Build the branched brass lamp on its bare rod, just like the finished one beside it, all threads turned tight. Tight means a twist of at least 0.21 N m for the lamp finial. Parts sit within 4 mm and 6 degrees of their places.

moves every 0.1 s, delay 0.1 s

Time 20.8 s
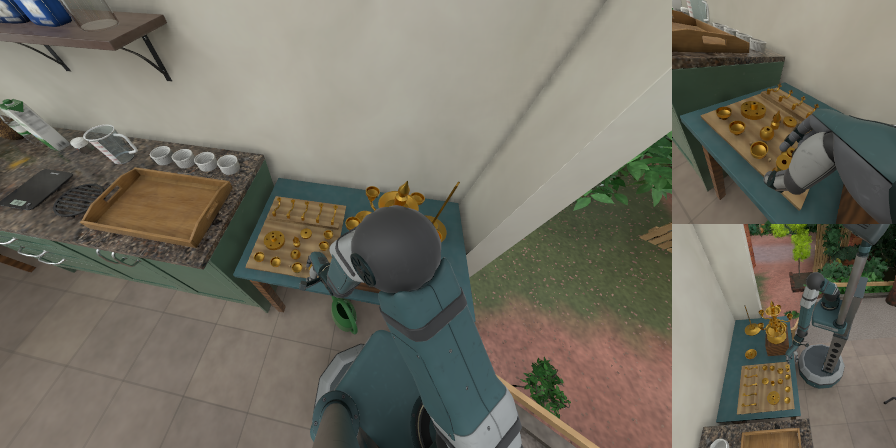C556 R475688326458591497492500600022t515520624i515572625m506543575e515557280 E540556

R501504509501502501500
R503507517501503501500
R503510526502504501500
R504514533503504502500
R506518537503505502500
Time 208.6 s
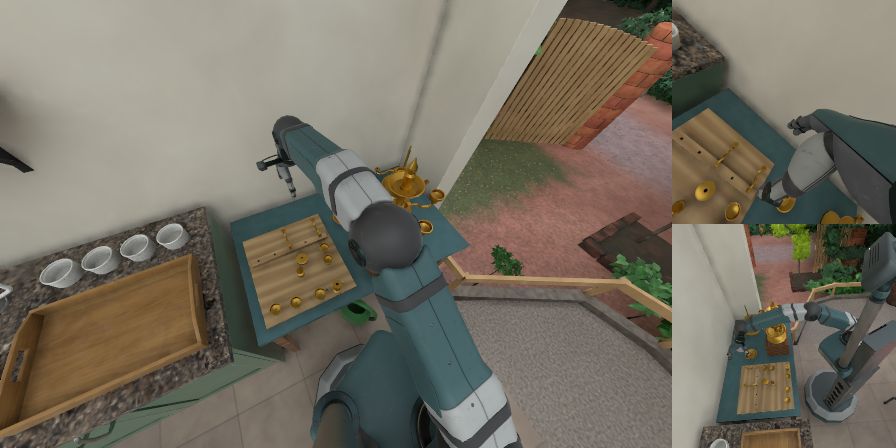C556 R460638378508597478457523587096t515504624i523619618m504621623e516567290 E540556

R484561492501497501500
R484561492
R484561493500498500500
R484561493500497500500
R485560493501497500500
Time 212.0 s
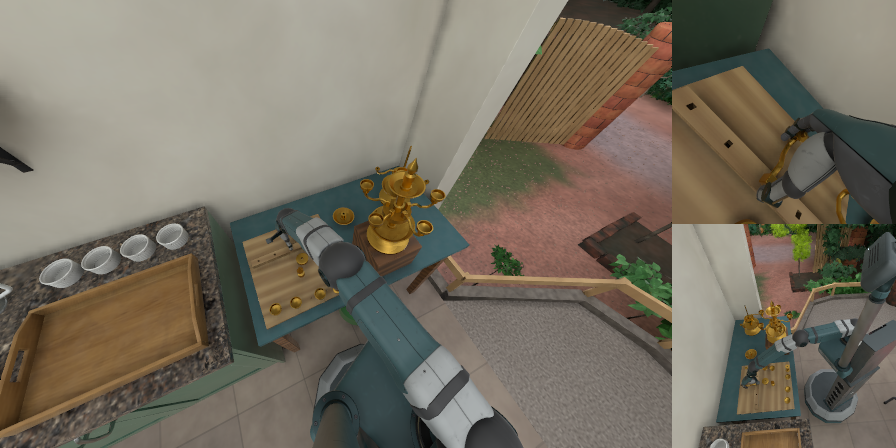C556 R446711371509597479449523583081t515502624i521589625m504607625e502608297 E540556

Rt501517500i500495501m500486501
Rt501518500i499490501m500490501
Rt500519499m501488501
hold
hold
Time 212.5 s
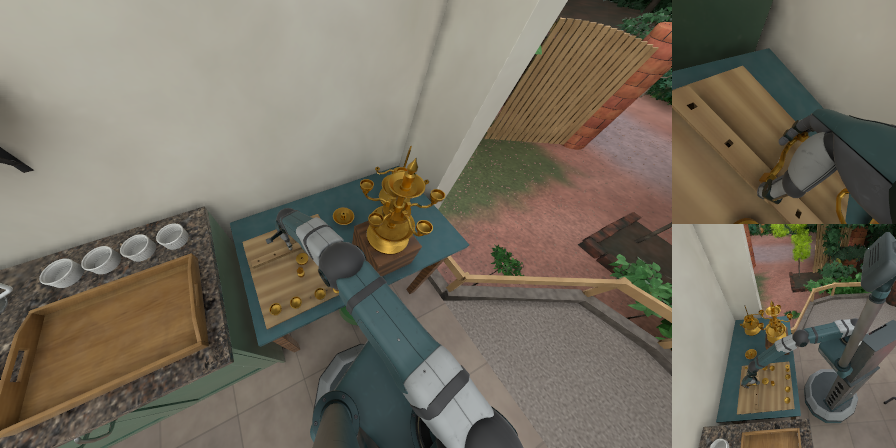C556 R446711370509597479449523583071t516506625i521581626m504604624e502608297 E540556

hold
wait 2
R500500501499501500500
R500499501499501499500
R500497501
R500495500500500500500
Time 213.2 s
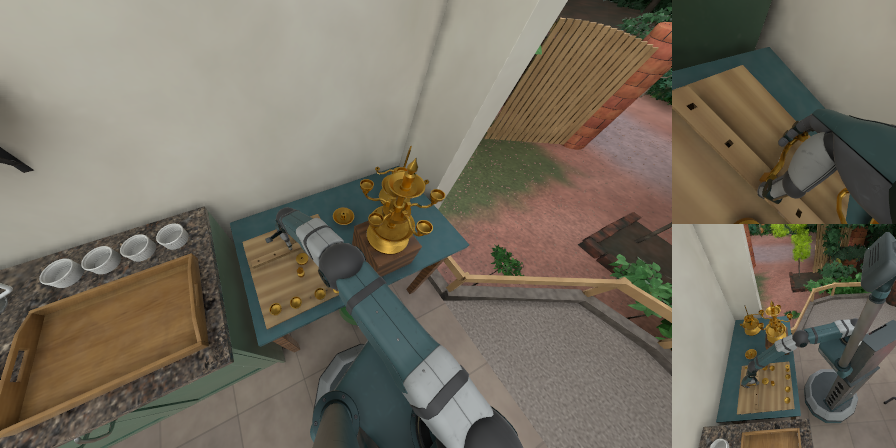C556 R446711370510597477450525583070t516506625i520580626m504603624e502609297 E540556

R500494500
R500495500
hold
hold
hold
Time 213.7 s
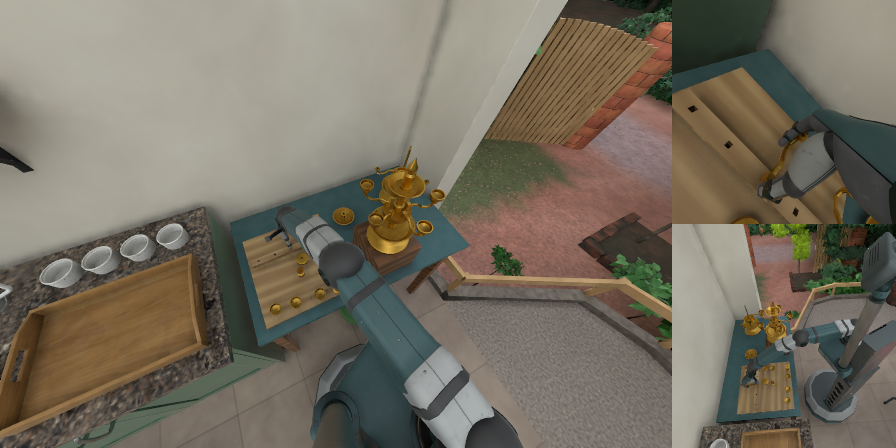C556 R446709370510597477450525583070t516506625i520580626m504603624e502608297 E540556

R501495500
R501490500
R501483500
R501478500t498517499
R504467502
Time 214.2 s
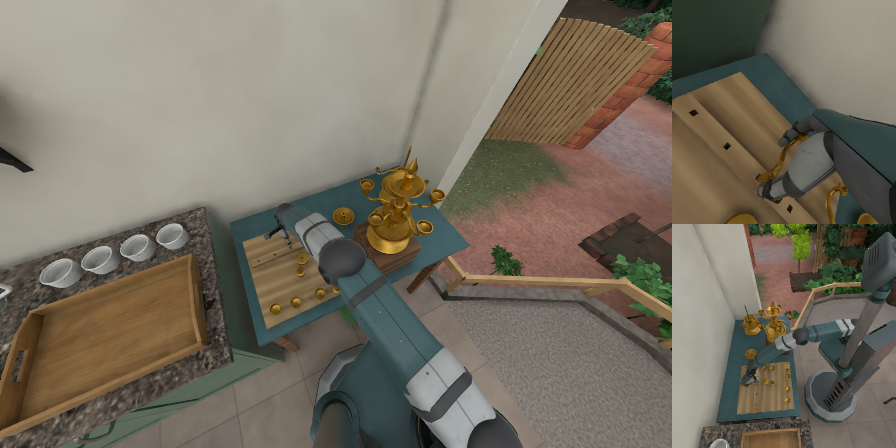C556 R446704371510597477450524583070t516506625i520580626m504603624e502604297 E540556

R508458502500501500500
R513449503500503500500
R517444504500504500500
R519442506500504500500
R520442506499503500500
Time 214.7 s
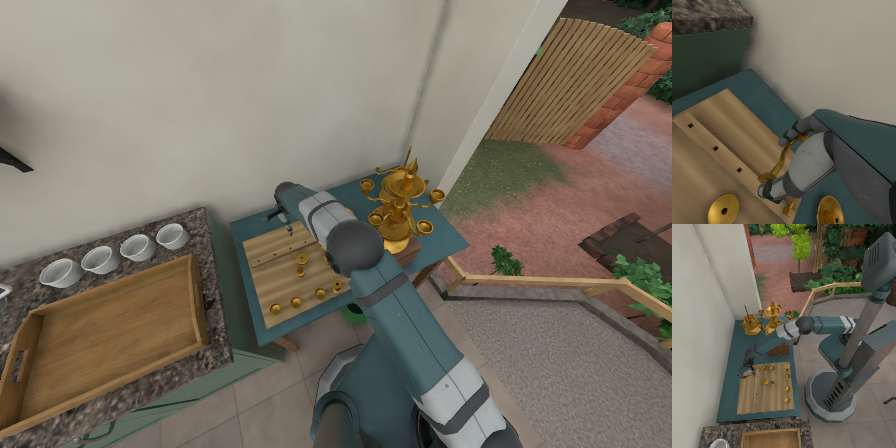C556 R453676373508597477454524586070t515506625i520580626m504603624e509581294 E540556

R521442506499504500500
R521442506500504500500
R521442505500504500500
R522442506500504500500
R522443506500504500500
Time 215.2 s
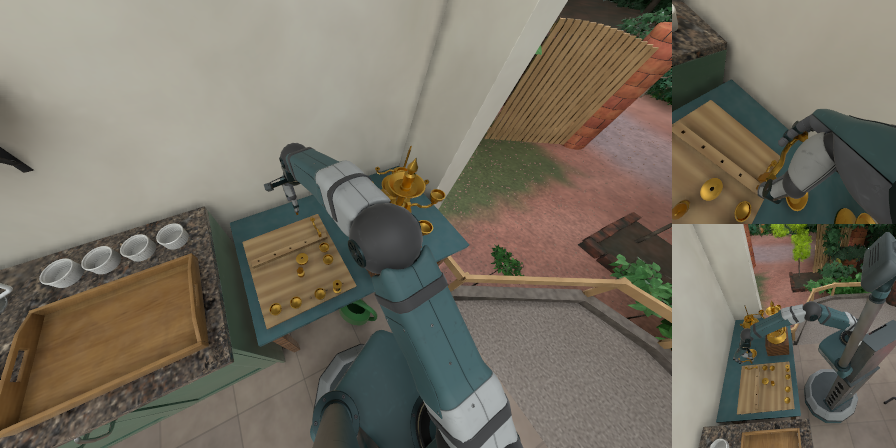C556 R464644376506597477461523589070t515506625i520580626m504603624e517564288 E540556

R522443506500504500500
R521444506500504500500
R520446506499503500500
R518454505499503500500
R515463504500503500500
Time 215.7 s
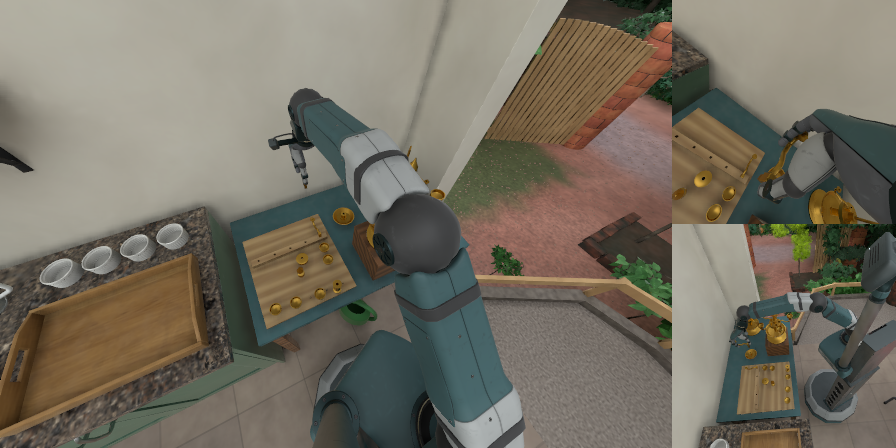C556 R474617378504597476466524591070t515506625i520580626m504603624e523558285 E540556

R510475503
R506485502
R503493501
hold
hold
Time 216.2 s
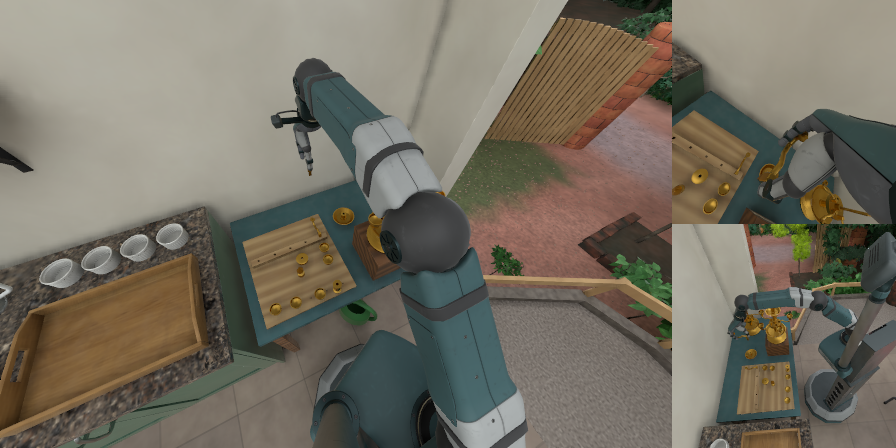C556 R478607379504597476468523592070t515506625i520580626m504603624e525557285 E540556

hold
R501500500t497517499m501487502
B502500494
B505500483
B509500469
R502500501500501500500 B512500457
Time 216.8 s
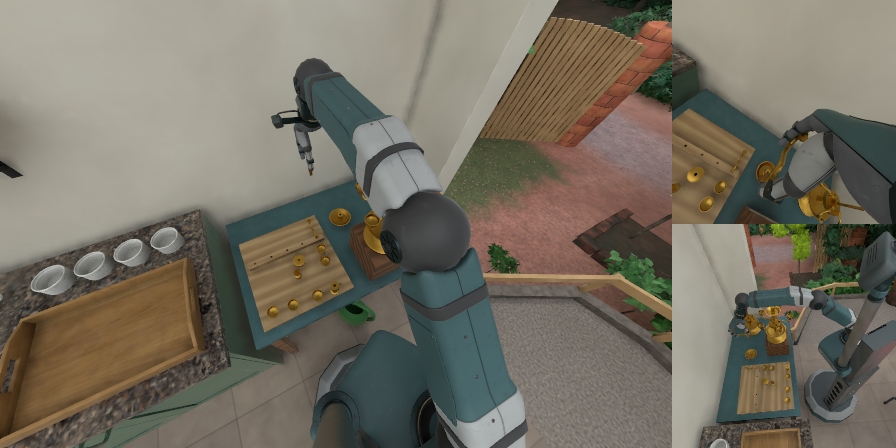C556 R478607380504597476468523592070t514506625i520580626m504603624e524557285 E540556

R502500501 B515499446
B517499437
R502499500 B519499431
B521499427
B522498423
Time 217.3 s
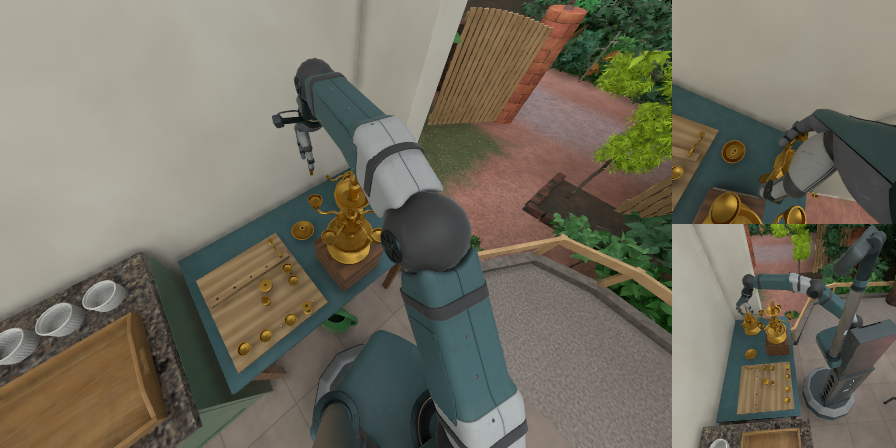C556 R479607380503597476469524592070t514506625i520580626m504603624e525557285 E540556

Rt500517499 B522498422
B521498425
B520498430
B519499436
B517499444
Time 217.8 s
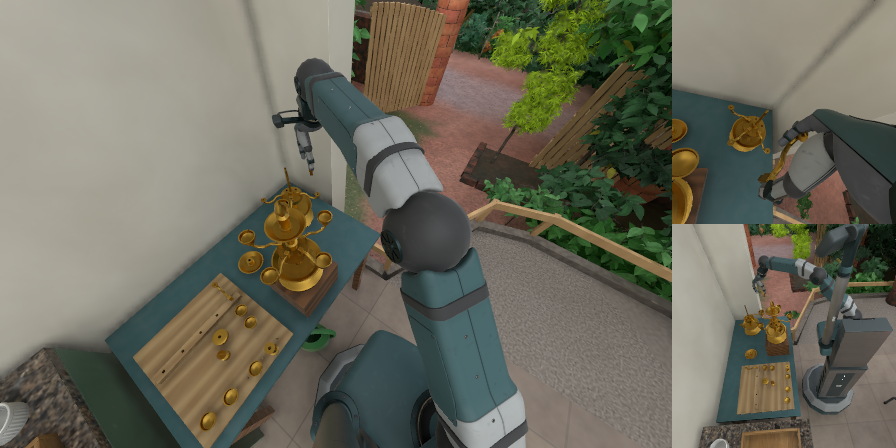C556 R479607380503597476469524592071t514506625i520580626m504603624e523557284 E540556

B514499452
B510499463
R499499499 B507499476
B503500489
R498500499 B503500501
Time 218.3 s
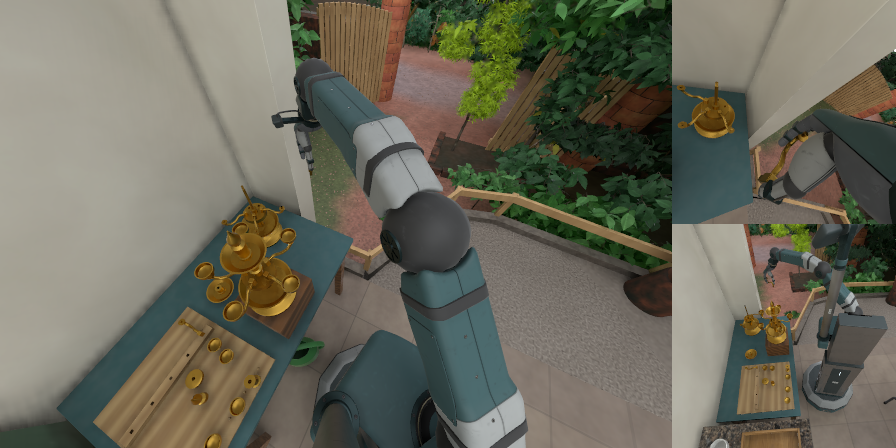C556 R478607380503597476469524592071t514506625i520580626m504603624e525557285 E540556

B509500513
B518500524
R502500501500500500500 B527500534
R501500501 B535501544
R499499500 B542502555
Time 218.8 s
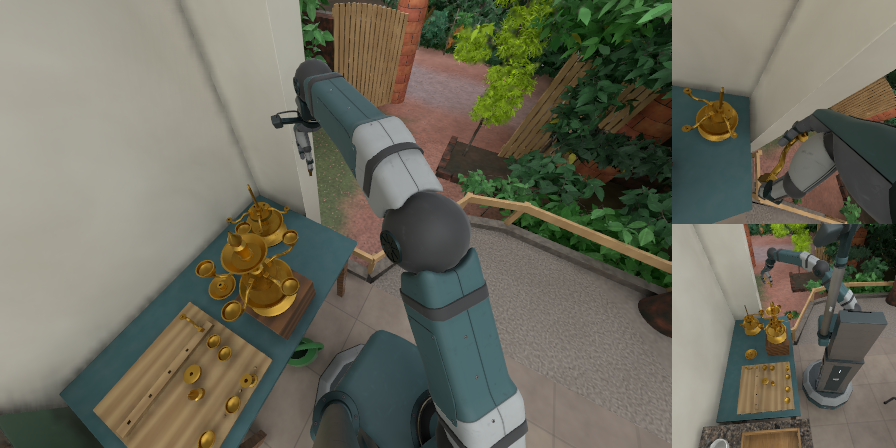C556 R478607379503597476469523592071t514506625i520580626m504603624e525557285 E540556

R499500500 B547502561
B553503566
B557504573
B561504577
R499500500 B563504578
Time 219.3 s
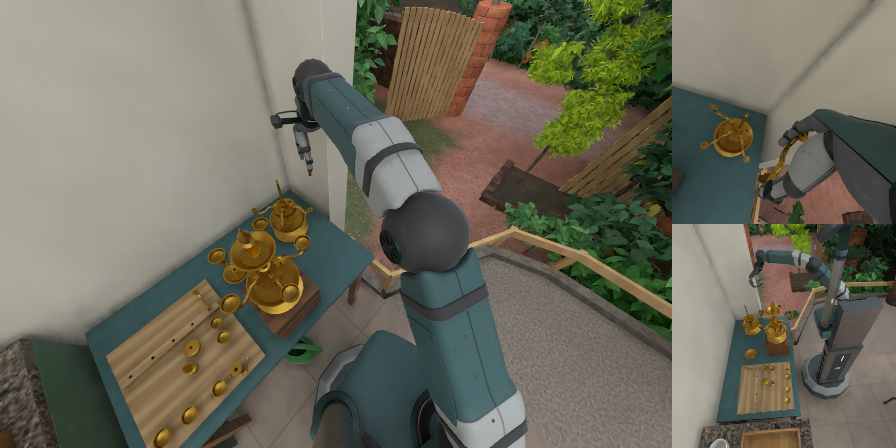C556 R478607379503597476469523592071t514506625i520580626m504603624e525557286 E540556

B563505579
B562505580
R498499499 B561505576
B558504571
Rt501517499m500487502 B555504567
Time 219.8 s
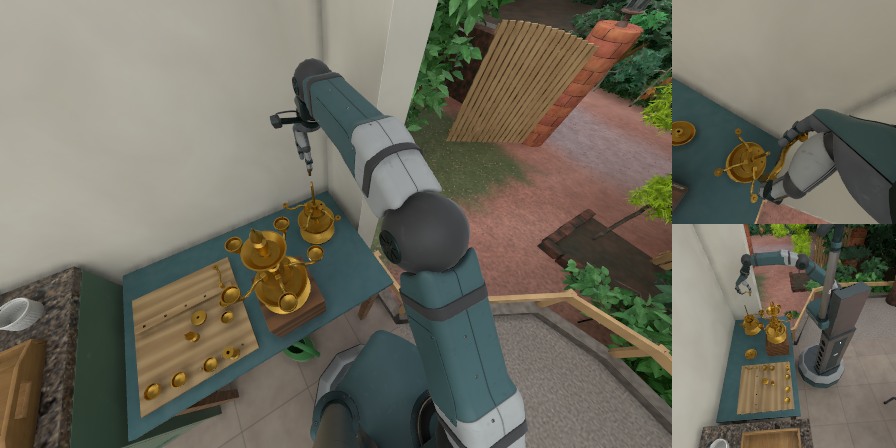C556 R478607379503597476469524592071t514506625i520580626m504603624e525557283 E540556

B549503561
B544503553
R500499499 B536502544
R501499500 B529502535
R501499499 B521501525
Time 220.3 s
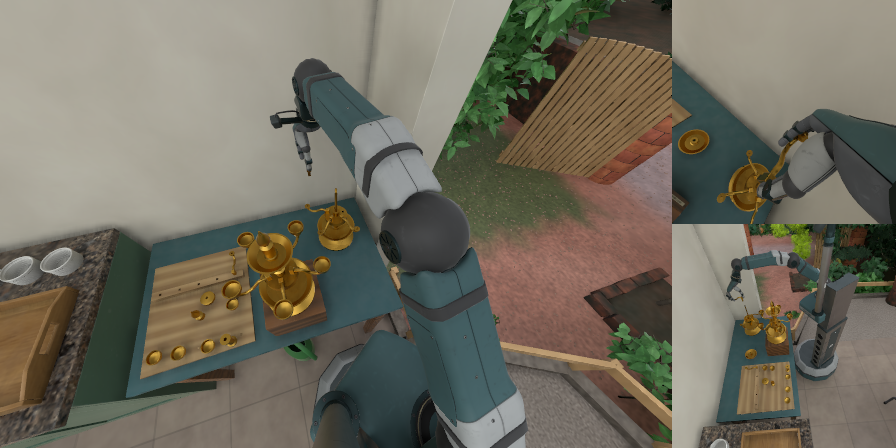C556 R478607379503597476469524592071t516506625i520580626m504603624e524557285 E540556

B512501514
R502499500
R501499499
Rt498518499
hold
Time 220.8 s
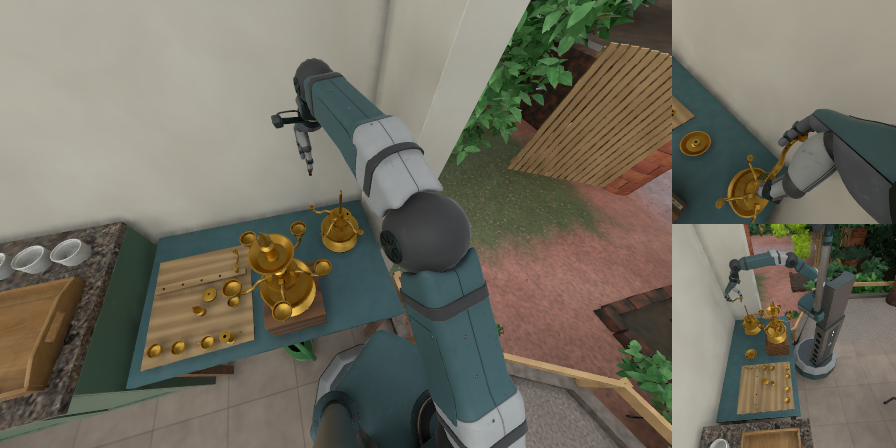C556 R478607380503597476469523592071t516506625i520580626m504603624e525557286 E540556

hold
hold
R502503502
R504509506500501500500
R507518512500502500500
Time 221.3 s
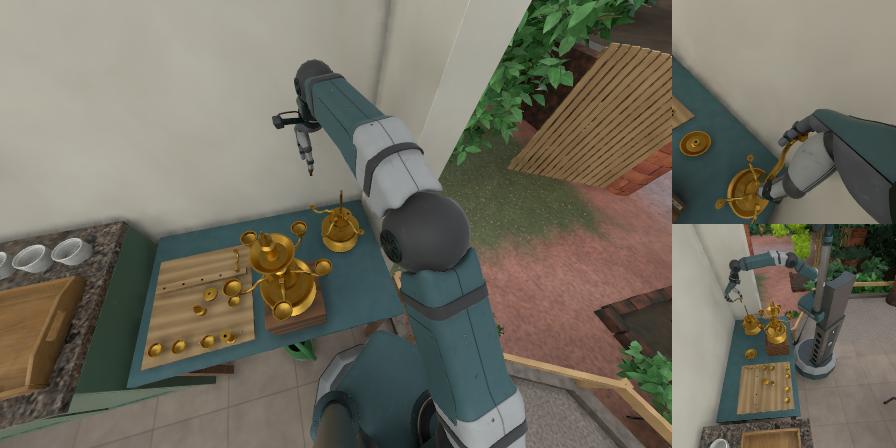C556 R479609380503597476469524592071t516506625i520580626m504603624e525557286 E540556

R510527517500502500500
R514536523500503500500
R517543527501504500500
R520548528500505500500
R522550526500505500500
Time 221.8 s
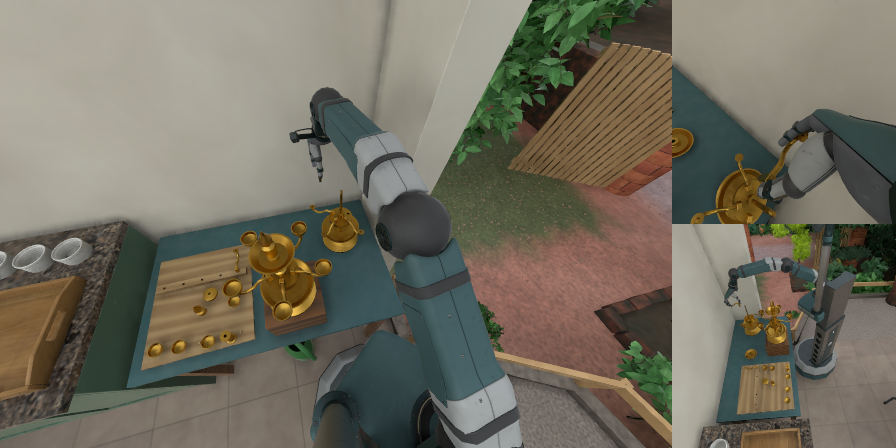C556 R487630393502597476476524594071t516506625i520580626m504603624e526569296 E540556

R523551521500504500500t497517499m502487502
R524552514500504500500
R526552505500504500500
R525550498501503500500
R519542495501502500500
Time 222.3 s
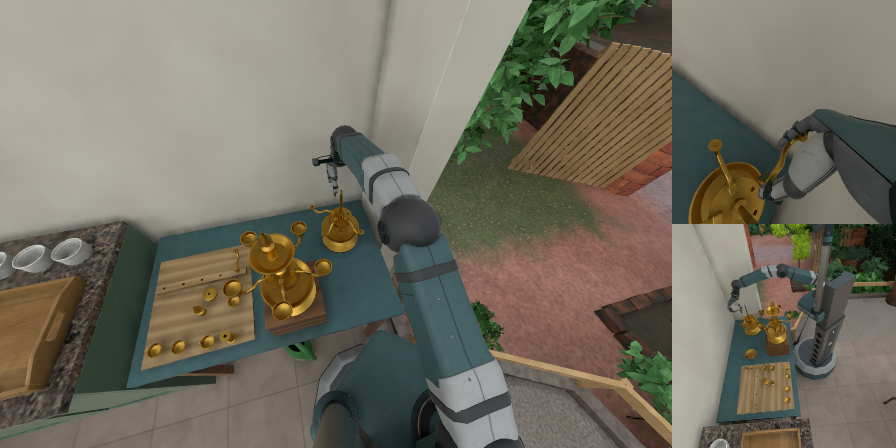C556 R499659399500597475483524595071t514505625i520580626m505603624e530578302 E540556

R511534495501501500500
R505525497
R502515499
R501506500t500518499m500487502
hold
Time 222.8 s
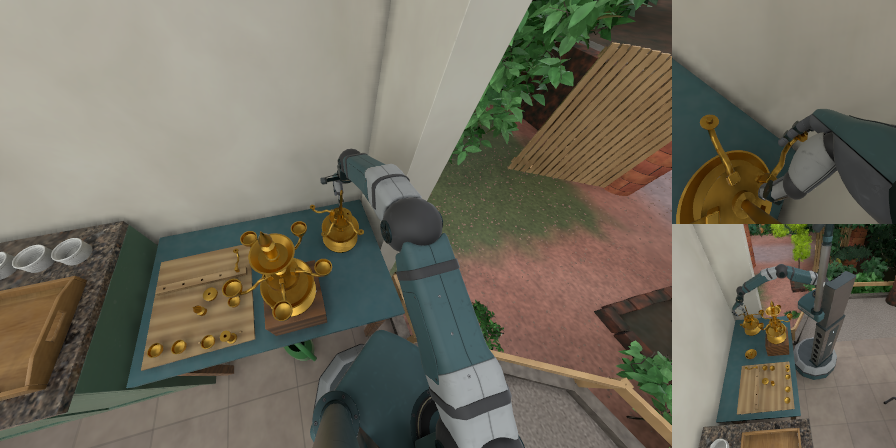C556 R502670397500597476484524596071t514505625i520579626m505603624e531580303 E540556

hold
hold
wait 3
R500501499
R500503499500499500500
R499505500500498499500
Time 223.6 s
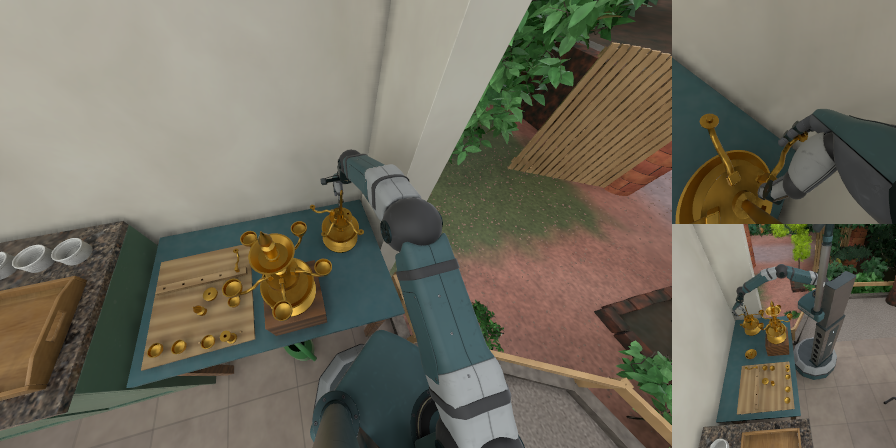C556 R502671397500597476483524596071t515505625i520579626m505603624e531580303 E540556

R500505500
R500504500
R500503500
R500504500t501518499m499487502
R500505500
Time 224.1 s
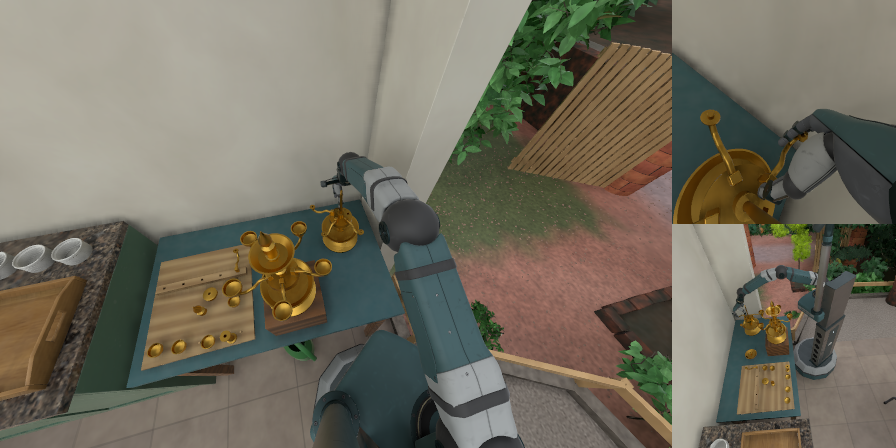C556 R502674398501597476482524595071t515505625i520579626m505603624e531582304 E540556

R500506500
hold
R501501500
hold
hold
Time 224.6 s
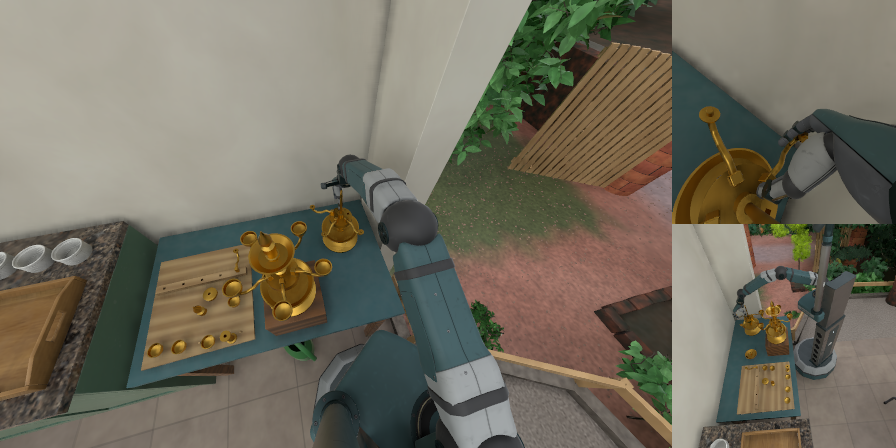C556 R502676398501597476482524595071t516505625i520579626m503602625e531583304 E540556

Rt498518499m502488502
hold
R500499499
hold
hold
hold
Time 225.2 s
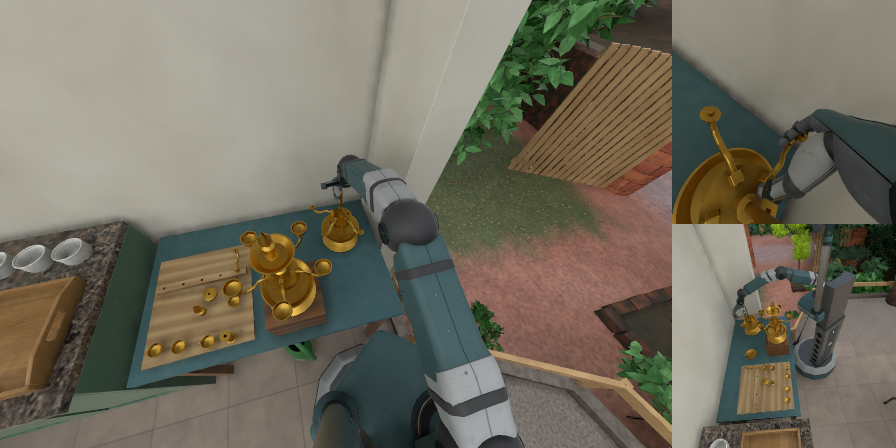C556 R502676397501597476482524595071t516505625i520579626m504603625e531583304 E540556

hold
Rt498511500i501503499m500491501
Rt499497500i500510500m500510498
hold
Rt500497500i500510499m501510498
R500500500i501510499m501510497
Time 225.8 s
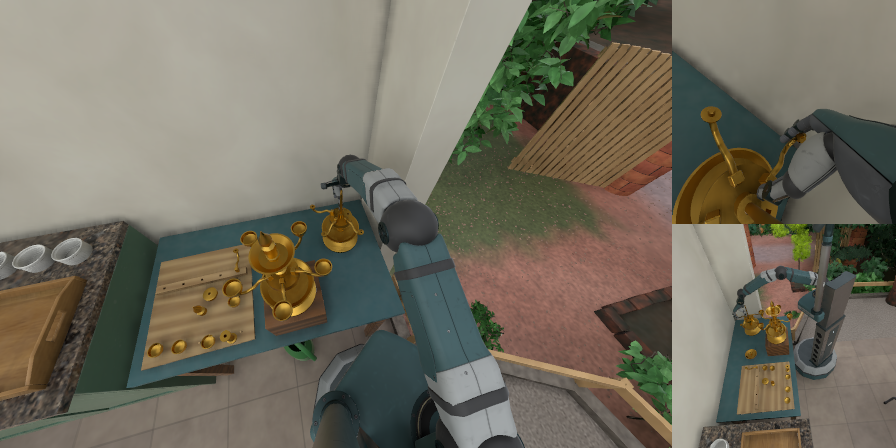C556 R502676397501597476482524595081t515504625i521589626m504612623e531583304 E540556

Ri501510499m500506499
Rt500498499i501510498
Rt501499499i501510497m499501501
Rt501500499i500510497m500501501
Ri500508497m500502500
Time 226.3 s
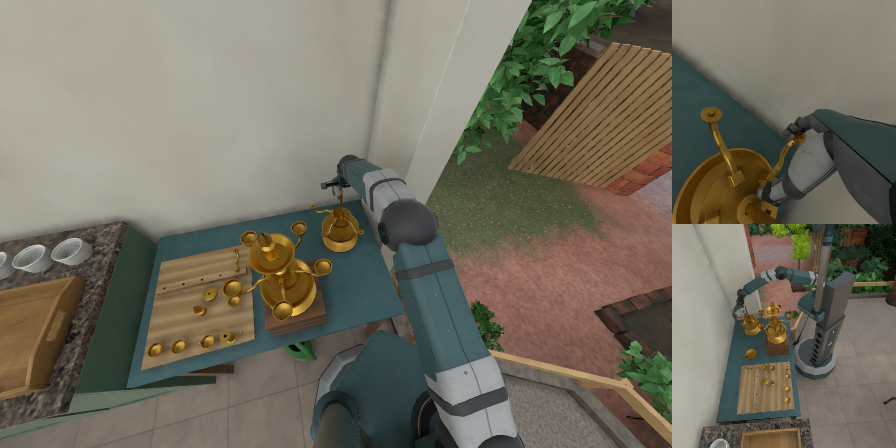C556 R502676398501597476482524595095t516503624i522606623m504620622e531583304 E540556

Ri500506498m500501500
Rt500501501i500505499m500501500
Rt499501501i500503499
Ri500504498m500501500
R501497500i501505497
R502494502i501503499
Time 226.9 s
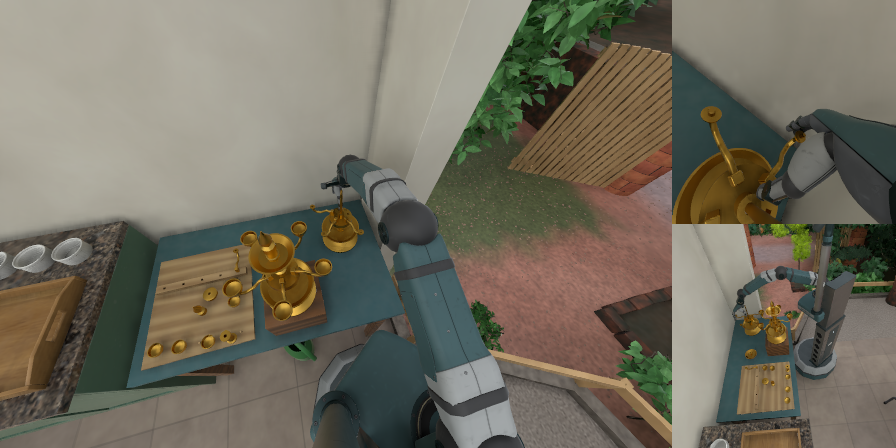C556 R502676398501597476482524595096t516504625i522614620m504621622e531583304 E540556

R505494508500501500500
R508497514500502500500i500500501
R509502518500502500500i500501499
R508507518500502500500
R504512513
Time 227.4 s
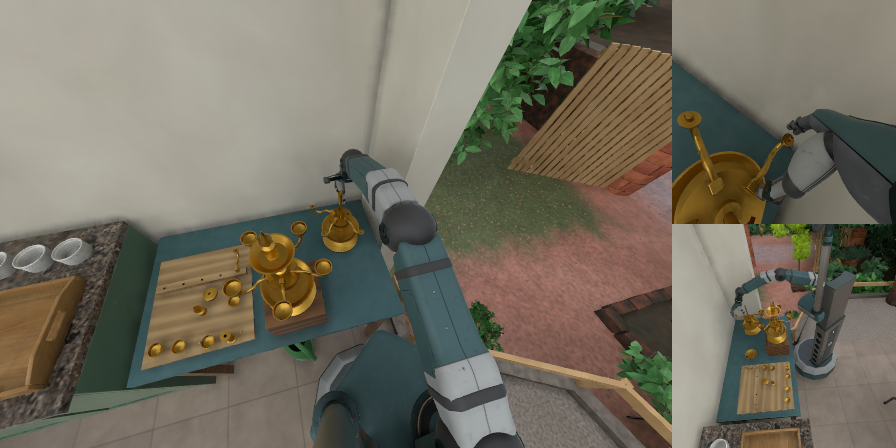C556 R505674404501597476484524596096t515504625i523616620m504622622e532592308 E540556

R498514507i500504498
R489509502501498500500i500504498
R481504499501497500500
R475501496500496500500
R473501492500496500500t503500499
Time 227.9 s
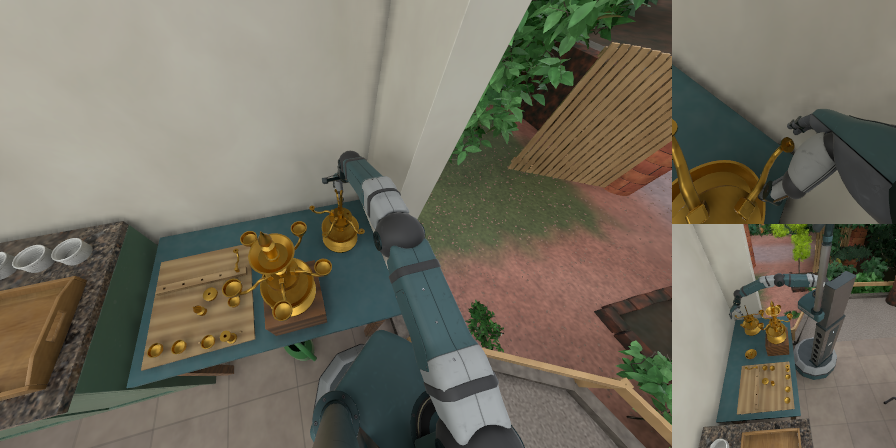C556 R500679406501597476482524595096t514504625i523619618m504622622e529600309 E540556

R474500486500496500500t504500499
R478499482500496500500t505500499
R484499482500497500500t504499500
R491500485500498500500t501499500
R495500490t499499500
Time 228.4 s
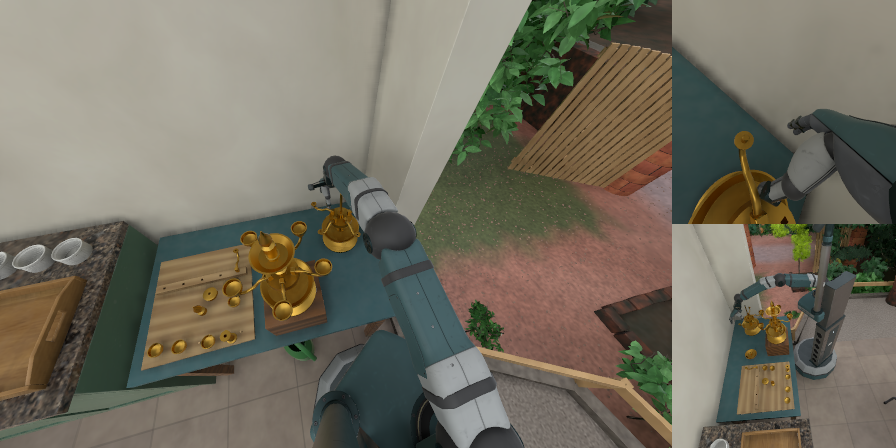C556 R489679400503597476476524594096t517505624i523619618m504622622e525593306 E540556

R497499493t497500501
Rt496501501
R500500498500500500500
hold
R500500500t499499500
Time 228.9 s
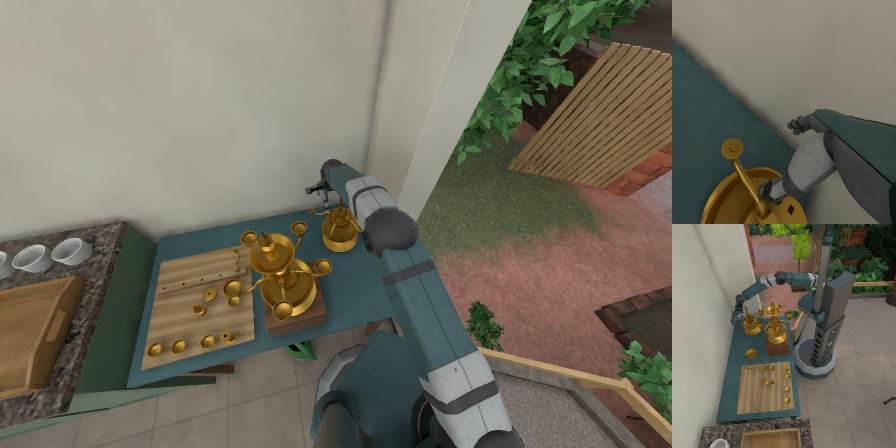C556 R488679396503597476475524594096t514506625i523619618m504622622e524589304 E540556

Rt499497499
Rt501497499
Rt502498499
Rt504500500
Rt504501500
hold
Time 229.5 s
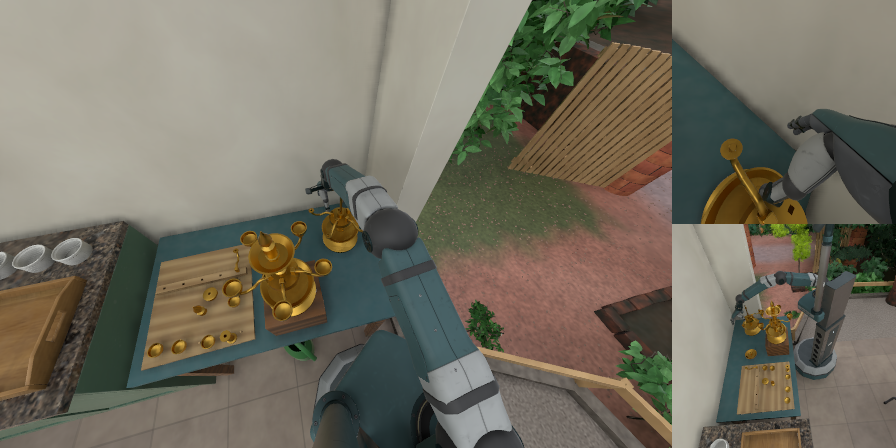C556 R488679396503597476475524594096t515505624i523619618m504622622e524589304 E540556

R500499500
R500494501t500499500
R500488502t498498500
R501478504t497497500
R500469505t498498500
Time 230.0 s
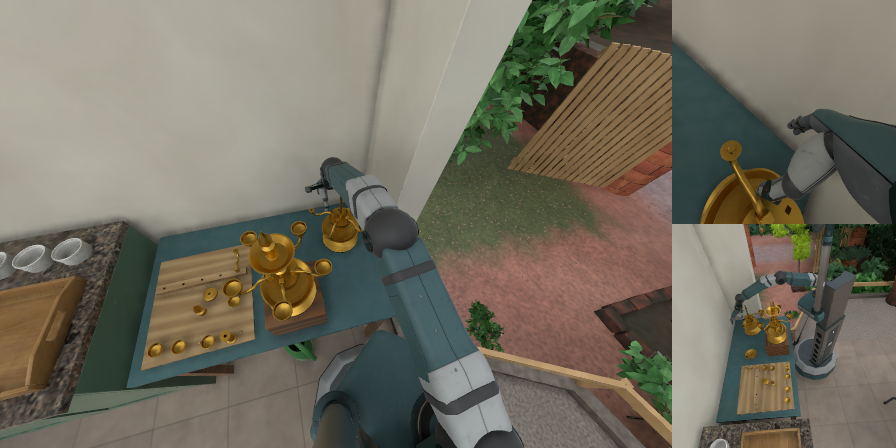C556 R488677397503597476475524594096t516506624i523619618m504622622e524589304 E540556

R497459499500497499500t500499500
R494452491501494498500
R491446485501492498500
R490444481501491497500
R490444480501490497500
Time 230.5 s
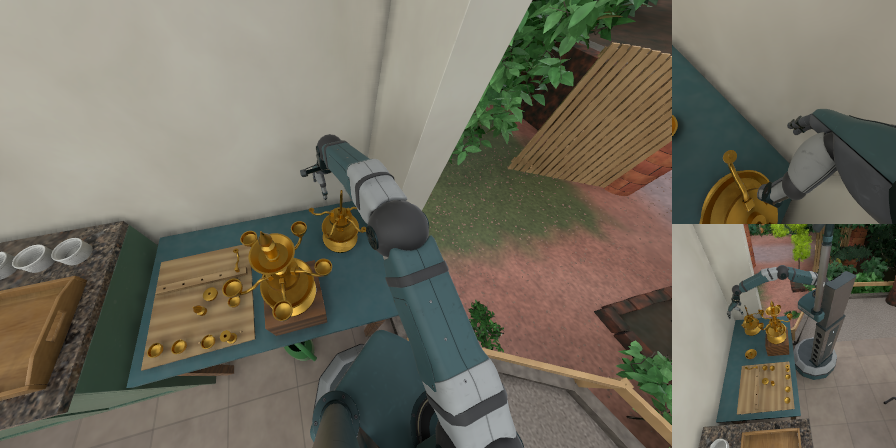C556 R485654395507597478468523592096t515504624i523619618m504622622e524577300 E540556

R489444479501490497500
R489445479501491497500
R489449480500491497500
R491456483500492498500
R493465487500494498500
